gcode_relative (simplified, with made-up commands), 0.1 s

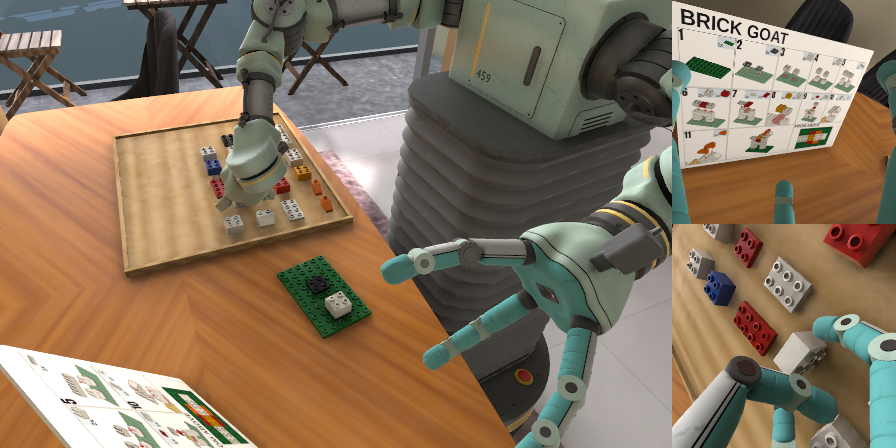R 520 -227 783, -5 -71 -71, 4 70 -71, 48, tips 0 28 102, 30 17 147, -29 17 147. L 539 398 1049, 92 -2 -39, 30 -57 76, 142, tips 0 82 147, 71 -41 147, -71 -41 147. Base. Camera 718 524 1345, -38 -66 -65, -88 47 4

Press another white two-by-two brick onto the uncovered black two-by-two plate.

T1 G91 G1 X-0.1 Y0.4 Z-0.4 A0.0 B0.0 C0.0 S48.2
